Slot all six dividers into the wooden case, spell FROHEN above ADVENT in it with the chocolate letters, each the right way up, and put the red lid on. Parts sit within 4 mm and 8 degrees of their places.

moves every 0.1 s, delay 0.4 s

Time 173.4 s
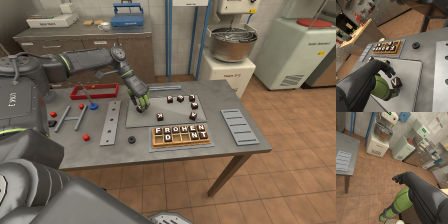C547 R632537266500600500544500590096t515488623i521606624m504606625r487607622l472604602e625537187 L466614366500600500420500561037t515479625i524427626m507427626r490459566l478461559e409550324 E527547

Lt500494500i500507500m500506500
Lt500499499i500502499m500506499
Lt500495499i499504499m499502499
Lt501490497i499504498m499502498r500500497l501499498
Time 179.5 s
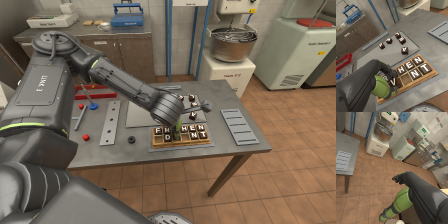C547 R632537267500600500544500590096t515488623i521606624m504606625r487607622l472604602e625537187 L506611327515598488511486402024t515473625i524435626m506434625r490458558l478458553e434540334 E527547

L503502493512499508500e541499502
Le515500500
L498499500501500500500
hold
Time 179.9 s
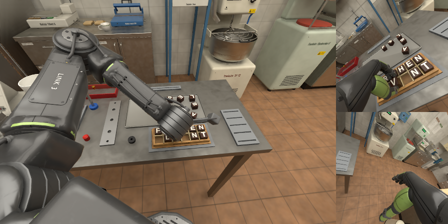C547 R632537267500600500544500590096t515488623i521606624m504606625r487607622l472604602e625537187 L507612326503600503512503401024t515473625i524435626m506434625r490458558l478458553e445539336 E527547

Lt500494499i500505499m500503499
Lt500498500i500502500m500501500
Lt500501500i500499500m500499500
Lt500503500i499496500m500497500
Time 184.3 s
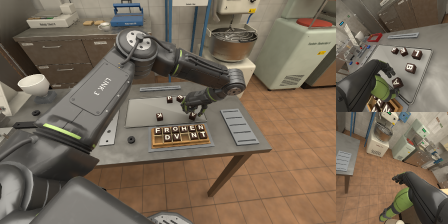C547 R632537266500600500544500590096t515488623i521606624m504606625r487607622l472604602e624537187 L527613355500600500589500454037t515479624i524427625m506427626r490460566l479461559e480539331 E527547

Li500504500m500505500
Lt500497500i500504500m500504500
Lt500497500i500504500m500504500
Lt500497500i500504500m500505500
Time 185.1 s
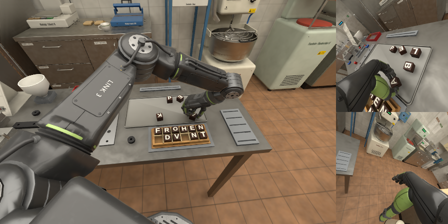C547 R632537266500600500544500590096t515488623i521606624m504606625r487607622l472604602e624537187 L527616355500600500589500454026t515475624i524434625m506434625r490460566l479461559e480540331 E527547

Lt501493499i500502500r500500497l501500497
L499497499r500500497
L499493499i500503499r500500497l501500497
L498487500r500500497
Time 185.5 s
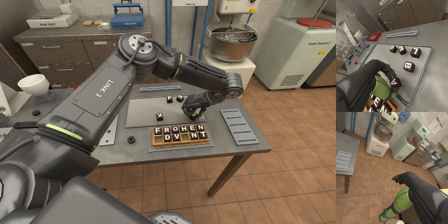C547 R632537266500600500544500590096t515488623i521606624m504606625r487607622l472604602e624537187 L527616355500600500589500454025t515475624i524435625m506435625r490460565l479461559e480540331 E527547

L498482499501502500500
L496480497501507499500t500494499r500499498l500499499
L492481494500512499500e485480500
L488483491500520498500
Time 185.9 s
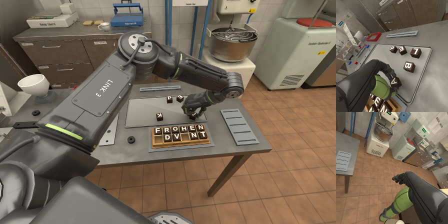C547 R632537266500600500544500590096t515488623i521606624m504606625r487607622l472604602e624537187 L527615355500600500589500454025t515474624i524434625m506435625r490460561l479461556e480540331 E527547

L485485489500526498500m500504499r499499499l500499499
L482487487500531498500
L481489486499534497500
L480491485499536497500e452489499
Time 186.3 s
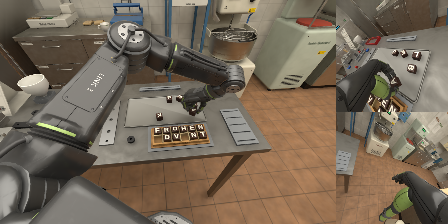C547 R632537266500600500544500590096t515488623i521606624m504606625r487607622l472604602e624537187 L525607354501600500584500445025t515474624i524435625m506435625r491460559l479460554e475533331 E527547

L480493485499536498500e450492497
L481495484498536498500e449499496
L481496485498536498500e447503493
L481497485498535498500
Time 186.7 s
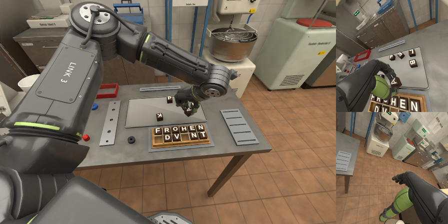C547 R632537266500600500544500590096t515488623i521606624m504606625r487607622l472604602e624537187 L519602349504600499551497414025t515474624i524435625m507435625r490459558l479459553e458526332 E527547

L481497485497535498500
L481498486497536499500
L481500486497536499500
L481501486497536499500e459515481
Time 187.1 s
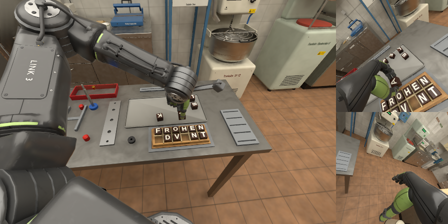C547 R632537266500600500544500590096t515488623i521606624m504606625r487607622l472604602e625537187 L511600342506600494499494400025t515474624i524435625m507435625r490459558l479459553e436525330 E527547

L481502485497536500500
L482503485498536500500
L483506486498536500500
L484508487498533501500
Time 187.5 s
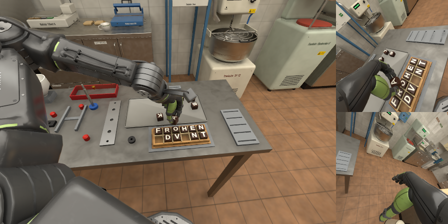C547 R632537267500600500544500590096t515488623i521606624m504606625r487607622l472604602e625537187 L504599336503599487448491415025t515474624i524435625m507435625r490459558l479459553e414532324 E527547

L486509489498529501500
L489511490498523501500
L492512493499516501500
L496509496500509500500
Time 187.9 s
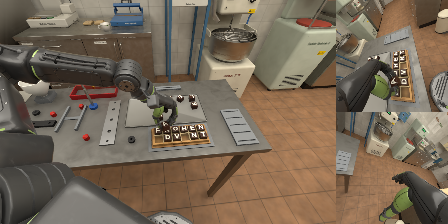C547 R632537267500600500544500590096t515488623i521606624m504606625r487607622l472604602e625537187 L496601329495599484412488455025t515474624i524435625m507435625r490459558l479459553e402538317 E527547

L498505498500503500500e502499501
Le501496500
hold
hold
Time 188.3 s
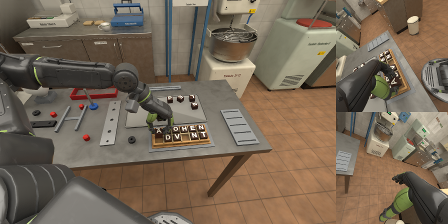C547 R632537267500600500544500590096t515488623i521606624m504606625r487607622l472604602e625537187 L491606325488598484402486488025t515474624i524435625m507435625r490459558l479459553e400542317 E527547

L499499500
hold
hold
hold
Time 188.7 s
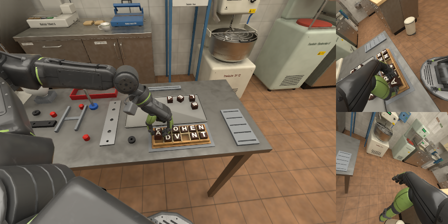C547 R632537267500600500544500590096t515488623i521606624m504606625r487607622l472604602e625537187 L491607325488598484401486490025t515474624i524435625m507435625r490459558l479459553e401541317 E527547

hold
L500504499500502500500
L500509500500504500500
L500508500
L500505500
L501503501e501505502
L502503502501500499500e501507502
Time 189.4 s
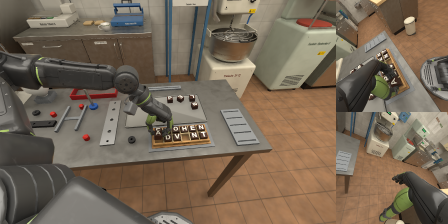C547 R632537267500600500544500590096t515488623i521606624m504606625r487607622l472604602e625537187 L491608325488598484401486491025t515474624i524435625m507435625r490459558l479459553e401542317 E527547

L500503501504500496500e494508496
L497502498507500492500
L493502495510500486500
L491503493511499482500
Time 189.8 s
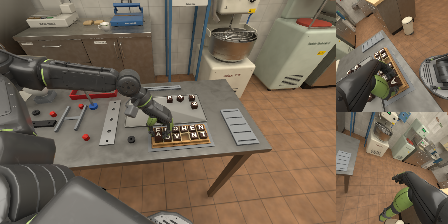C547 R632537267500600500544500590096t515488623i521606624m504606625r487607622l472604602e625537187 L491611325487598485401486494025t515474624i524435625m507435625r490459558l479459553e402543318 E527547

L493502495508499488500
L497501498503500496500
L500500500
hold
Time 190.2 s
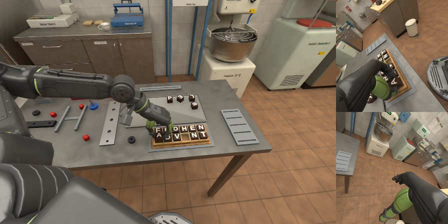C547 R632537267500600500544500590096t515488623i521606624m504606625r487607622l472604602e625537187 L491613325499600495400499493024t515475624i524435625m507436625r490459558l479459553e395548313 E527547

hold
hold
Lt500497499i500501500m500502499
Lt500499500i500501500m500501500
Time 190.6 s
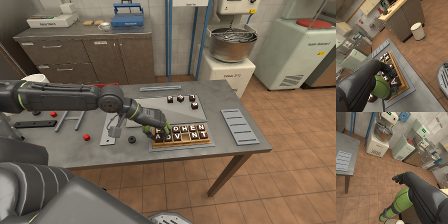C547 R632537267500600500544500590096t515488623i521606624m504606625r487607622l472604602e625537187 L490613324510599502401510493024t515474624i524435625m507435625r490459558l479459553e390552307 E527547

Lt500502500i500498500m500498500
Lt500504500i500496500m500496500
Lt500504500i500495500m500496500
Lt500502500m500494500r500500501l500500501
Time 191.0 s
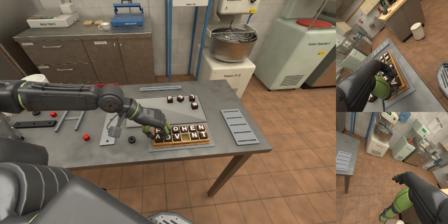C547 R632537267500600500544500590096t515488623i521606624m504606625r487607622l472604602e625537187 L490613325510599501401510493025t515475624i524435625m507435625r490459558l479459553e390552307 E527547

Lr500500502
Li500498500
hold
Li500498500
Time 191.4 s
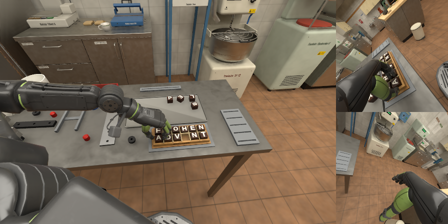C547 R632537267500600500544500590096t515488623i521606624m504606625r487607622l472604602e625537187 L490613325510599501401510493032t515478624i524431625m507432625r490459558l479459553e390552307 E527547

L500498499
L500496499
L500491500r500500501l500501501
L500486501500499500500r500501503l501502503
L501483505500494500500r500502503
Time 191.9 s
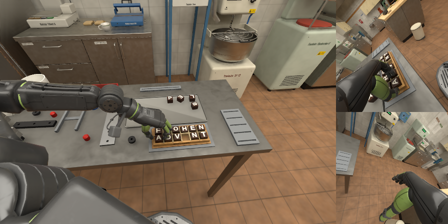C547 R632537267500600500544500590096t515488623i521606624m504606625r487607622l472604602e625537187 L490613324510599501401510493036t515479624i524429625m507428625r490459560l478459554e390552307 E527547

L503483510500488500500r500501503l501501503
L507484516500481501500r500500502
L510486522499474501500r500500502l500500502
L512489528499468501500r500500502
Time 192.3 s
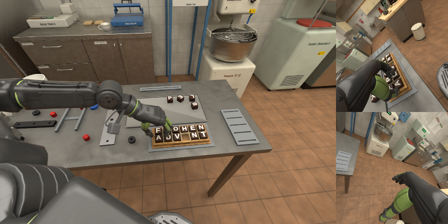C547 R632537267500600500544500590096t515488623i521606624m504606625r487607622l472604602e625537187 L490609325510599502401510491036t515479624i524428625m507427625r490460562l479461556e389551306 E527547

L513492531499464502500e526483526
L513493532499463501500r500499501l500500501e533481528
L514494532500463500500e536481528
L514496532499463501500
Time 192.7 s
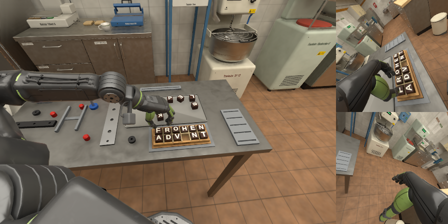C547 R632537267500600500544500590096t515488623i521606624m504606625r487607622l472604602e625537187 L493603333508600504409509460036t515479624i524428625m507427625r490460565l479461558e392549309 E527547

L513497532499463501500
L513499532499462500500
L513500531499463500500e550490520
L512501531498463500500e550491516
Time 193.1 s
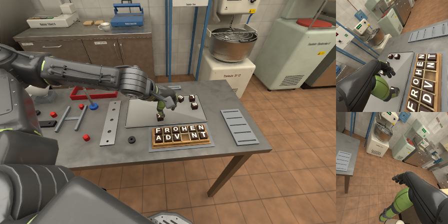C547 R632537267500600500544500590096t515488623i521606624m504606625r487607622l472604602e625537187 L499600347504600505443507418036t515479624i524428625m507427625r490460566l478461560e405542321 E527547

L512501532498463500500
L512503532499463500500
L512505532499463500500
L511507530499465499500
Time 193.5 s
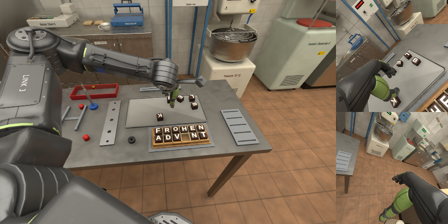C547 R632537267500600500544500590096t515488623i521606624m504606625r487607622l472604602e625537187 L505600362500600504496504400036t515479624i524428625m507427625r490460566l478461560e426537331 E527547

L510509528500469499500e546512502
L508511523500474499500e540511499
L505512517500481499500
L502511510500488500500
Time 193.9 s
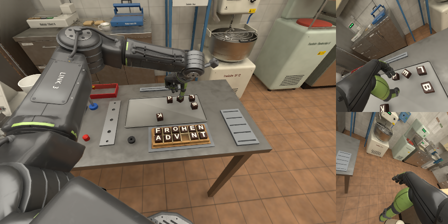C547 R632537266500600500544500590096t515488623i521606624m504606625r487607622l472604602e625537187 L510602376499600501550501413036t515479624i524428625m507427625r490460566l478461560e447538336 E527547

L500507505500495500500
L499503501
L498500500501500499500
hold
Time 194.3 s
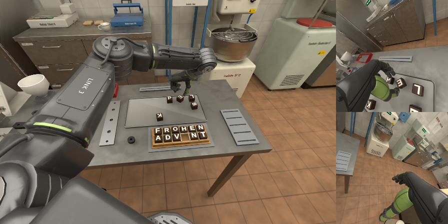C547 R632537266500600500544500590096t515488623i521606624m504606625r487607622l472604602e624537186 L514607384500600500577500436036t515479624i524428625m507427625r490460566l478461560e464543336 E527547

hold
hold
hold
hold
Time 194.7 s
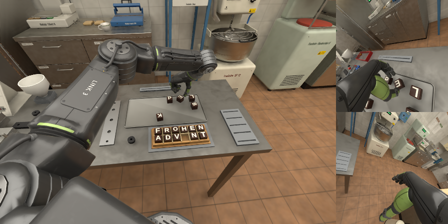C547 R632537266500600500544500590096t515488623i521606624m504606625r487607622l472604602e624537186 L514609385500600500578500438036t515479624i524428625m507427625r490460566l478461560e467545336 E527547

hold
L499502499500502500500
L499506499500504500500
L499510499500505500500
L499511499500504500500
L499510499
L499508499
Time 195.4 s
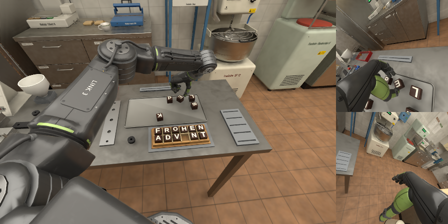C547 R632537266500600500544500590096t515488623i521606624m504606625r487607622l472604602e624537186 L514609385500600500577500437036t515479624i524428625m507427625r490460566l478461560e466545336 E527547

L499505499
Lt500495500i500503500m500505500
hold
Li500503501m500505500
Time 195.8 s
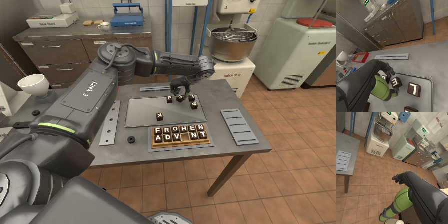C547 R632537266500600500544500590096t515488623i521606624m504606625r487607622l472604602e624537186 L514614385500600500574500433036t515479624i524428625m507427625r490460566l478461560e466547336 E527547

Lt500496500i500503501m500505500
Li500504500m500505500
Lt500501500i500506500m499500500
Lt500499500i500502500m500501500
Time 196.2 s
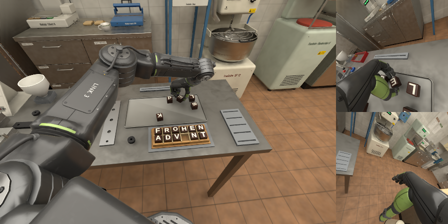C547 R632537266500600500544500590096t515488623i521606624m504606625r487607622l472604602e624537186 L514616385500600500574500433030t515475624i524430625m507431625r490460566l478461560e466548336 E527547

Lt500493498i499502499m500503498r500500499l501499499
Lt501490498i499502499m500505498r500500497l501500497
L499498500i499503499l501500497
L499494500i500504499r500500497
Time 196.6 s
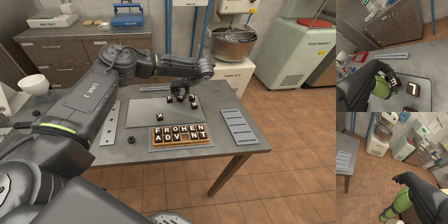C547 R632537266500600500544500590096t515488623i521606624m504606625r487607622l472604602e624537186 L514615385500600500574500433026t515475625i524434626m506434626r490460566l478461560e466548336 E527547

L499488499r500500497l500500497
L498483498500501500500
L498482496500506500500r500500497l500499498
L498484494500512499500
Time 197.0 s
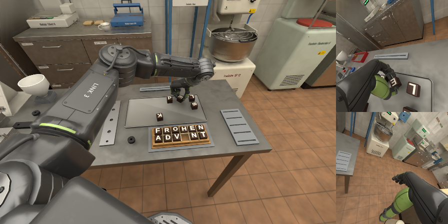C547 R632537266500600500544500590096t515488623i521606624m504606625r487607622l472604602e624537186 L514615385500600500574500433024t515473624i523434626m506435625r490460564l479461557e466548336 E527547

L498486490500518499500e478485500
L498487487500524499500r500499498l500499498
L499489484499530498500
L499490482499534498500
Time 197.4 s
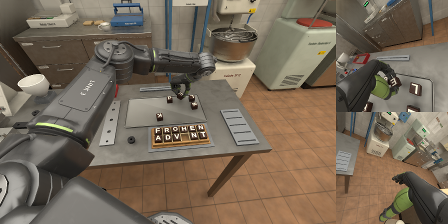C547 R632537266500600500544500590096t515488623i521606624m504606625r487607622l472604602e624537186 L514609384500600500571500430024t515473624i524434625m506435625r490460560l479461554e463545336 E527547

L499491481499535498500m500504499r499498499e463493496
L499492481499536498500
L500494481498536499500
L500494482498535499500
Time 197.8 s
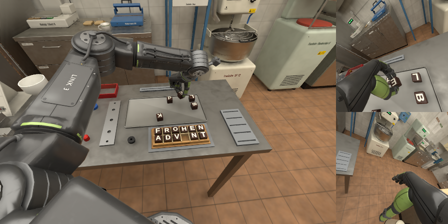C547 R632537266500600500544500590096t515488623i521606624m504606625r487607622l472604602e624537186 L514604379502600499543499410024t515473624i524434625m506435625r490459558l478459552e452540336 E527547

L499495481498535499500e472502493
L499496481498536499500e475502493
L499497481498536499500e479504494
L500497481498536499500e484505495
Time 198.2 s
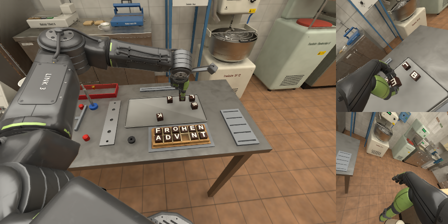C547 R632537266500600500544500590096t515488623i521606624m504606625r487607622l472604602e625537187 L515601371503600496490497401024t515473624i524434625m507435625r490457557l478459552e436538334 E527547

L500498481498536500500
L500498482498535500500
L500498482499536500500
L500499481499536500500
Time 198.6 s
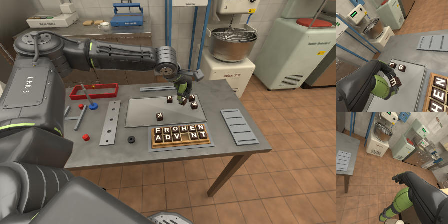C547 R632537266500600500544500590096t515488623i521606624m504606625r487607622l472604602e625537187 L515600363501600492440494420024t515473624i524434625m507435625r490457557l478459552e425540331 E527547

L500499481498536501500
L500500480498536501500e513507506
L500500480499536501500e515505506
L500500480500537501500e519506507
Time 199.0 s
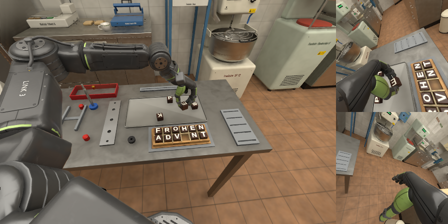C547 R632537266500600500544500590096t515488623i521606624m504606625r487607622l472604602e625537187 L516599355496599491408493462024t515473624i524434625m507435625r490457557l478459552e422543331 E527547

L500502480500536502500e521507507
L500502481499536502500e525503507
L500502480499536502500
L500503480500536502500
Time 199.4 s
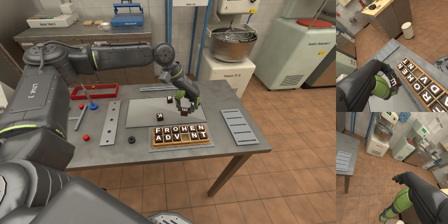C547 R632537266500600500544500590096t515488623i521606624m504606625r487607622l472604602e625537187 L516599346490599492402491515024t515473624i524434625m507435625r490457557l478459552e427546333 E527547

L499505480501536502500
L499505481501535502500
L499507482500531502500e523501502
L499508484500527501500e520500501
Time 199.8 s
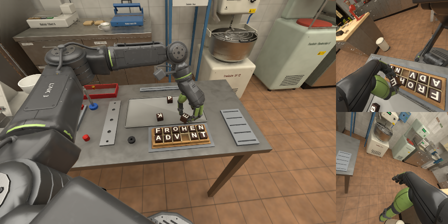C547 R632537266500600500544500590096t515488623i521606624m504606625r487607622l472604602e625537187 L516600338484599498424489564024t515473624i524434625m507435625r490457557l478459552e437548336 E527547

L499509488501522501500
L499509491500516501500
L499507495500508500500
L498505498500503500500
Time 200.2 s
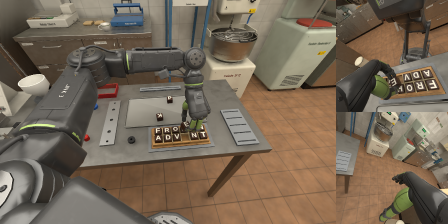C547 R632537266500600500544500590096t515488623i521606624m504606625r487607622l472604602e625537187 L516603330483598507466487593024t515473624i524434625m507435625r490457557l478459552e447550337 E527547

hold
hold
hold
hold
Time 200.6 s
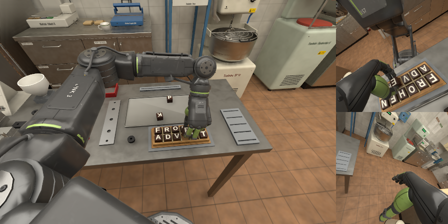C547 R632536266500600500544500590096t515488623i521606624m504606625r487607622l472604602e624537187 L517606326485598512491487599024t515473624i524434625m507435625r490457557l478459552e452551338 E527547

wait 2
L499502499500501500500
L499504499
L499505499500501500500
L499504500
L501504498
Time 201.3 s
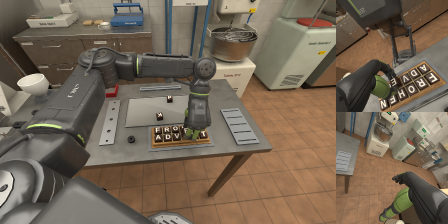C547 R632536266500600500544500590096t515488623i521606624m504606625r487607622l472604602e624537187 L516607326485598512491487599024t515473624i524434625m507435625r490457557l478459552e453551338 E527547

L502504496500500499500
L500503497500500497500
L497503498500501494500
L494502500500501491500
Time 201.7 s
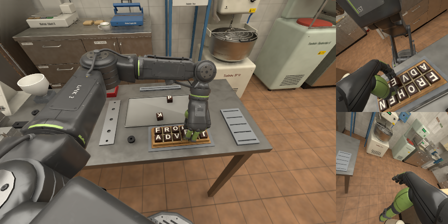C547 R632536266500600500544500590096t515488623i521606624m504606625r487607622l472604602e624537187 L517609326485598512493487599024t515473624i524434625m507435625r490457557l478459552e453552338 E527547

L493502501499500490500
L495501501499500493500
hold
hold
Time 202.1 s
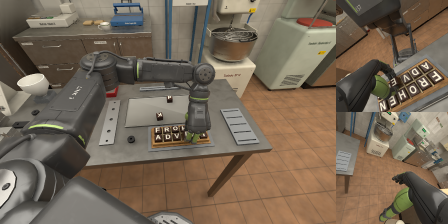C547 R632536266500600500544500590096t515488623i521606624m504606625r487607622l472604602e624537187 L517611325489599512493487599024t515473624i524434625m507435625r490457557l478459552e451554338 E527547

hold
hold
Lt501496499i500502499m500502499
Lt501500500i500501500m500501500
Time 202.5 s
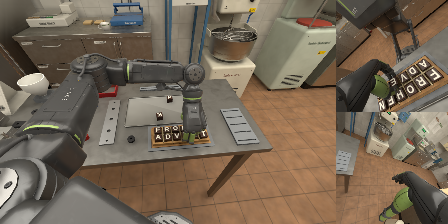C547 R632536266500600500544500590096t515488623i521606624m504606625r487607622l472604602e625537187 L516612326499599512492488599024t515473624i524434625m507435625r490457557l478459552e446555337 E527547

Lt500502500i500498500m500498500
Lt500504500i500496500m500495500
Lt499505500i500494500m500493500r500500502l500500502
Lt499503500r500502504
